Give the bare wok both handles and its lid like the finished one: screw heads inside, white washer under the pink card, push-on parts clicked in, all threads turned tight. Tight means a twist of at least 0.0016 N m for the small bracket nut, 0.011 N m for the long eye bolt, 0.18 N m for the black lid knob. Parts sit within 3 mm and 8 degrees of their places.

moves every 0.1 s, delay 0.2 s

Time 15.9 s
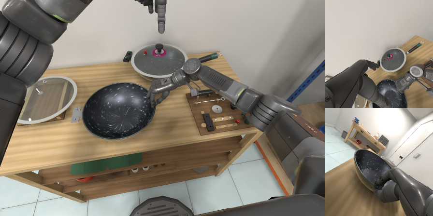C551 R492634369466594494408466483000t517540624i527551626m508552624r490541557l479540552e579588320 L498544365500600500518500402096t515512623i523394624m506394625r490460566l478461560e440534313 E490552

R504500471500517500500
R503500468500518499500t503527487r499501499l500501499
R501500469500518499500
R498500471500517500500
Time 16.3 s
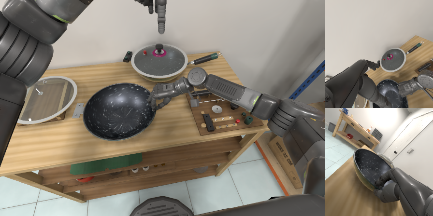C551 R494635362466594501406466501000t517540624i527551626m508552625r490541557l478541551e592588314 L498544365500600500518500402096t515512623i523394624m506394625r490460566l478461560e440534312 E490552

R496501471500516500500
R494500472499514501500
R493500472499514501500
R491501472500516500500i493485493m497490495r500501500
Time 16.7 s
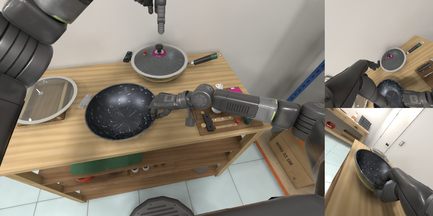C552 R493636345468594510409466525000t517540624i527551626m508551624r490542556l478542551e600586304 L497546360500600500517500402096t515512623i523394624m506394625r490460566l478461560e439536307 E490552

R490501472501518499500
R488500472500519499500
R486500474500519500500
R484501475500519500500
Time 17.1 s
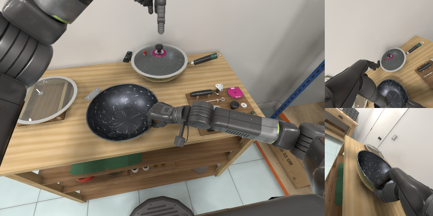C551 R492635340470594516417466544000t516540624i525552626m507551624r490543556l478542551e601597300 L498544365500600500518500402096t515512623i523394624m506394625r490460566l478461560e439535313 E490552

R484501475500519500500
R482500476500519500500
R481500477500519499500
R479500478500519499500e454528476
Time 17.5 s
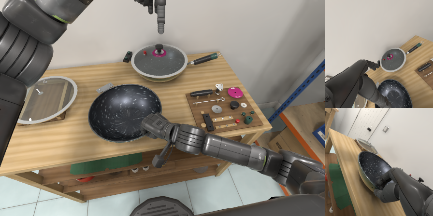C552 R485636325475594524432465565000t516540624i524553626m506551624r490543556l478542551e590615282 L497546360500600500517500402096t515512623i523394624m506394625r490460566l478461560e439536307 E490552

R477501479500519499500t503527487i495482492m499492495e452523477
R476501481500519500500
R475501482500519500500
R478500485500516499500
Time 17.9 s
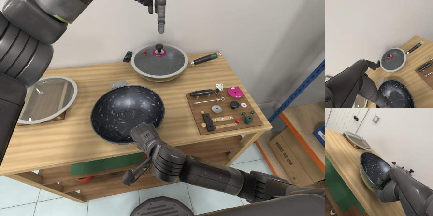C552 R478636317482594530452465580000t517540624i524553626m506550624r490543556l478542551e572627272 L497545360500600500517500402096t515512623i523394624m506394625r490460566l478461560e439536307 E490552

R481500488499512499500
R488500493499508499500t501527487m500494497
hold
hold
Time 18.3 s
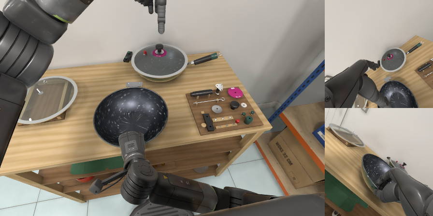C552 R470636311489594533472465589000t518540624i526554627m506550623r490543556l478542551e554631264 L497545360500600500517500402096t515512623i523394624m506394625r490460566l478461560e439536307 E490552

hold
Rt500520492i495486494m499496498
Rt500506498i498496498m500499499
Rt500499500i500501500m500501500
R500500499t500499500i501501500m500501500
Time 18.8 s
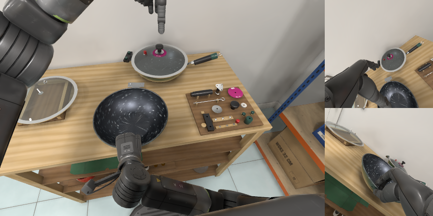C552 R468636311491594533475466590000t518540624i525554627m506550624r490543556l478542551e551631263 L497545360500600500517500402096t515512623i523394624m506394625r490460566l478461560e439536308 E490552

Rt500498500i500501500m500502500
Rt500498500i500502500m500502500
Rt499494500i500508499m500507500r500499502l500499501
Rt498489500i499513498m500513501r500498504l500498504
Ri498510499m500512501r500499503l501497504
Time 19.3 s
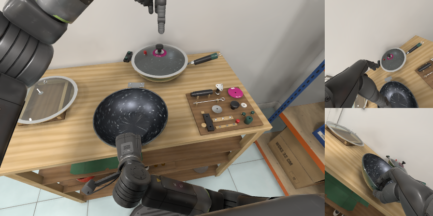C552 R468636311491594533474466590003t518537624i525557627m506553624r490543556l478542551e551631263 L497545360500600500517500402096t515512623i523394624m506394625r490460566l478461560e439536307 E490552

Rt498494500i499504500m500508501r500499506l501499505
hold
Ri500499500r500499505l500500503
Rr500500502
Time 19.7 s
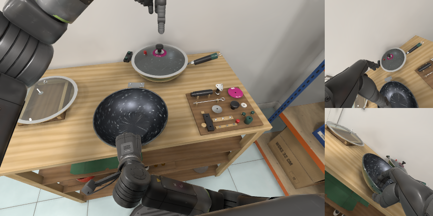C552 R468636311491594533474466590026t516527624i524569625m506566625r490541561l478539555e551631263 L497545360500600500517500402096t515512623i523394624m506394625r490460566l478461560e439536308 E490552

Rr500500502l500500502
hold
Rl501500501
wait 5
R502489496
R503477491
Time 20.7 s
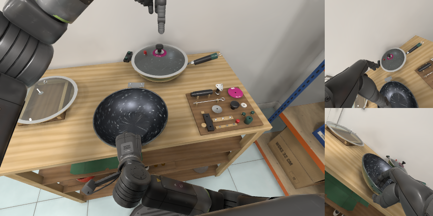C552 R468636311491594533474466590027t515526624i524568625m506567625r490540566l479539559e551631263 L497545360500600500517500402096t515512623i523394624m506394625r490460566l478461560e439536308 E490552

R503471489e490499502
R502473490e489499503
R501483494e492500502
hold
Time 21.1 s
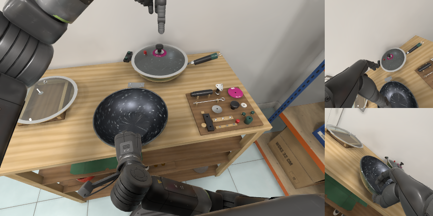C552 R469629308491594533474466590027t515526624i524568625m506567625r490540566l479539559e549631262 L497545360500600500517500402096t515512623i523394624m506394625r490460566l478461560e439536307 E490552

R500498499
hold
R500499499
hold
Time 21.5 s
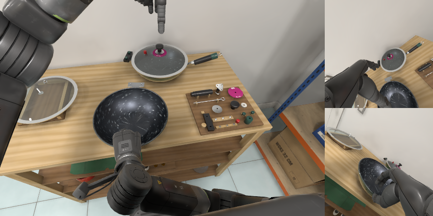C552 R470625307491594533474466590027t515526624i524568625m506567625r490540566l479539559e547631263 L497545360500600500517500402096t515512623i523394624m506394625r490460566l478461560e439536308 E490552

hold
Rt500499500i500501500
Rt499491502i498511502m499493496
Rt499478502i496525502m499481478
Rt500468499i495531499m499479463
Rt501472497i495525496m498488461
Rm501495474
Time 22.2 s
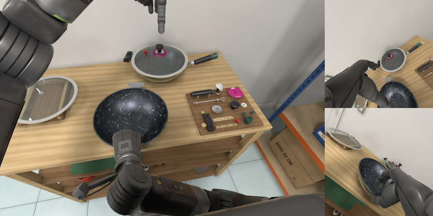C552 R470625307491594533474466590044t514511627i522586628m507552610r490540566l479539559e547631263 L497545360500600500517500402096t515512623i523394624m506394625r490460566l478461560e439536308 E490552

Rt500493498m501498491
Ri498501499m501499495
Ri498500500
Re503498511
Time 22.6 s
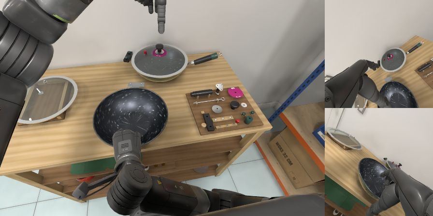C552 R470625307491594533474466590071t515489623i517605624m506544578r490540566l479539559e547631263 L497545360500600500517500402096t515512623i523394624m506394625r490460566l478461560e439536308 E490552

Re506493529
Re507488542
Re506484545
R500499500500500500500e504482544
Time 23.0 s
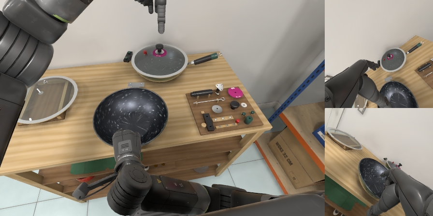C552 R470625307491594533474466590072t515488623i516605624m506543575r490540566l479539559e548629269 L497545360500600500517500402096t515512623i523394624m506394625r490460566l478461560e439536308 E490552

Re502479542
Re500477540
Re498475539
Re496473536
